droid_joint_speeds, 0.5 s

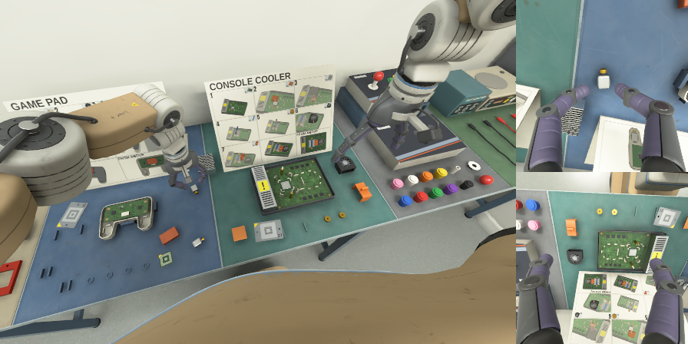R joints -36 136 40 130 -61 22 75, 307 -328 269, 0 0 -100, 0 100 0, 126, tips 0 -74 146, 0 74 147. L joints 80 -10 -116 35 -68 14 66, 464 101 50, -1 0 -100, -27 96 0, 32, tips 0 25 146, 0 -24 147. Torso joints 631. Base. Camera 85 -21 627, 53 -14 -84, -25 -97 0

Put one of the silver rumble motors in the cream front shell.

[0.00, 0.00, 0.00, 0.00, 0.00, 0.00, -0.01, 0.00, 0.000, 0.000, 0.000, 0.000, 0.000, 0.000, 0.00, 0.02, 0.02, 0.05, -0.01, -0.03, 0.01, 0.74, 0.000, 0.000, 0.000, 0.000, 0.000, 0.000, 0.000, 0.000, 0.000, 0.000]
